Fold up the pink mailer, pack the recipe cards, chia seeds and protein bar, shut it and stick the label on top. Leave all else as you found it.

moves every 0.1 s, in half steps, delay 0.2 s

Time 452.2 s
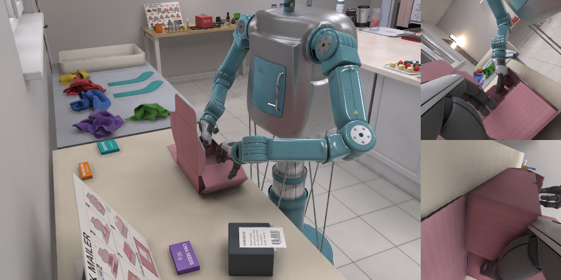C526 R472669574422554468538499408000t513541623i517553624m504553625e510626680 L505649510476592531535538414052t515487625i521420625m504420626e591615483

L490522487523494523500
L495514494532498518500
L497510497536498517500
L496508500538498516500
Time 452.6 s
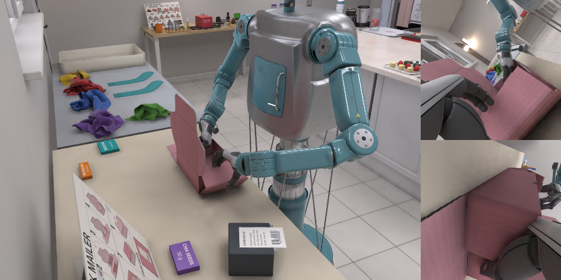C526 R472669574422554467538499408000t513541623i517553624m504553625e510626680 L502654507460586531535546418073t515497625i521409626m504410626e594620488

L494510507536500517500
L488512523526498515500
L482514539513492514500t500498500i500502500m500502500
L483510545493486510500t500493500i500508500m500508500
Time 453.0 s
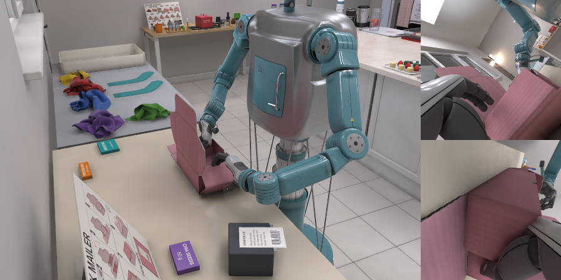C526 R472669574422554467538499408000t513541623i517553624m504553625e510626680 L501655508450570551529569434075t515499625i521408626m504409626e590625495

L486504543476482506500t500489500i500511500m500512500
L488496542468480506500t500493500i500511500m500512500
L489494544464482507500t500499500i500499500m500500499
L488496542463486505500t501492500i500502500m500499499
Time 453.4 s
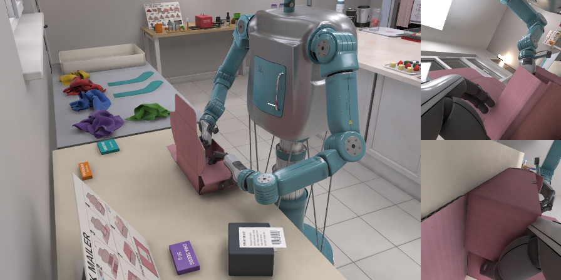C526 R472669574422554467538499408000t513541623i517553624m504553625e510626680 L497657516440564547527573437063t515493625i521415626m504416626e594629501

L490502537463490501500t501481498i500509499m500502498
L492508527462492497500t502472496i499516498m500507499
L493512523461494496500m500506499
L495514518463494495500t503478495i500515497m500513499
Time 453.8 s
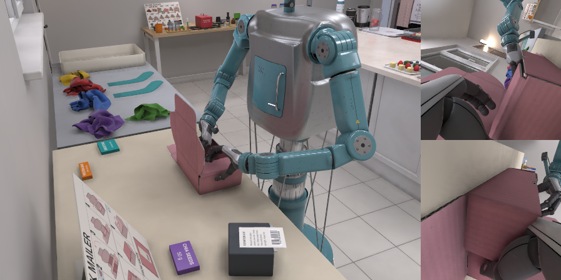C526 R472669573422554467538499408000t513541623i517553624m504553625e510626680 L495657523434571522533555423051t514486625i521421625m504420625e602630503

L495516518463496495500t503507501i501493501m500500501
L497516517463498495500t504509502i501489502
R497516503 L497514512461498496500t504510501i501486502
L498514505460498494500i500496500
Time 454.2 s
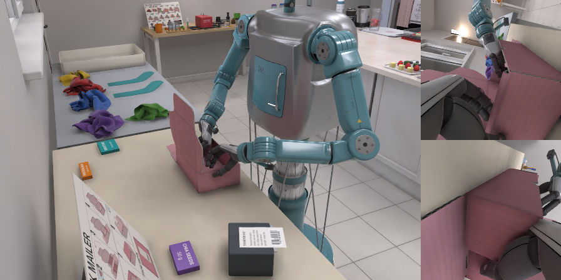C526 R471669574422553467539499408000t513541623i517553625m504553624e511627680 L494659525435576498538530413029t513476624i521434624m504430624e603628501

L499514503462498493500t500495500i500504500m500502501
L500516496476500495500t499492500m500504501
L502518490490500498500i500499500m500505500
L503518488t499500500m500506500
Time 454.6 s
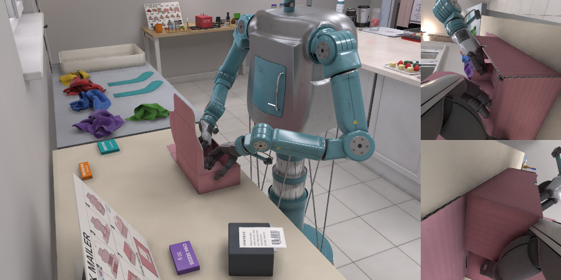C526 R471669574422553467538500408000t513541623i517553625m504553624e511627680 L494662527438575476540504408045t516484625i521423625m504425625e601630505

L502514490m500506500
L501512493m500506500
L501512493t500493499i500504500m500502499
L501512493t500491499i500505500
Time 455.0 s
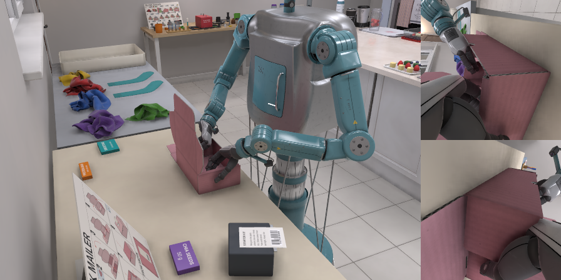C526 R471669574422553467538500408000t513541623i517553625m504553624e511627680 L495665525438574473540500408038t515480625i521422625m504432626e602630504

L501510493t501491498i500505499m500501499
L501510493t501493498i500505499m500503499
L501510493t500494499i500504499m500504499
L501510493t500495499i500504499
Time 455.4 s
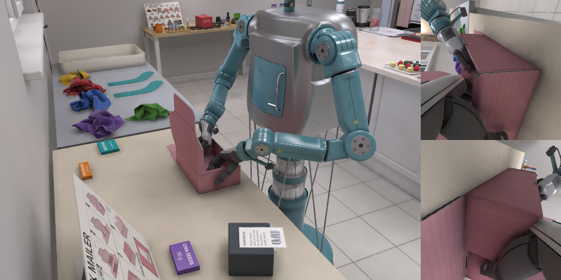C526 R471669574422553467538500408000t513541623i517553625m504553624e511627680 L495667523438574473540500408028t515473624i521427625m504433625e602630504

L501510493t500495500i500503500m501504500
L497508493t500495499i500504500m501504499
L493506494t500495499i500504500m500505499
L491502495t500494498i499505499m500506499
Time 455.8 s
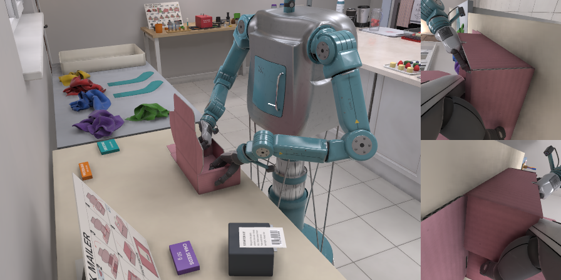C526 R471669574422553467538500408000t513541623i517553625m504553624e511627680 L496668522439574473540500408018t516466622i521432624m504435625e603629503

Lt500494498i499504499m500506499
L497498497t500494499i500505499m500506499
Lt500493498m500506498
Lt501492498i500505499m500507498
